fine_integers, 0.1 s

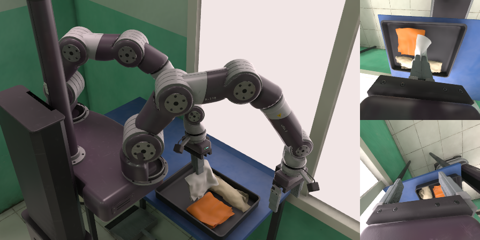R 379 -476 170, -1 0 -100, -99 16 1, 93. L 297 -191 165, -2 -15 -99, 12 98 -15, 4. Base. Camera -444 -794 1041, 60 56 -58, 69 -72 1
37889,-47600,16960,20279,-23909,-19,9252,29747,-19076,16496,-1883,-31204,2419,396,0,0,0

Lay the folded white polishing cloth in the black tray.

37895,-47583,16960,20275,-23902,-6,9253,29477,-20482,15958,-1891,-31206,2483,0,-1,-18,-2
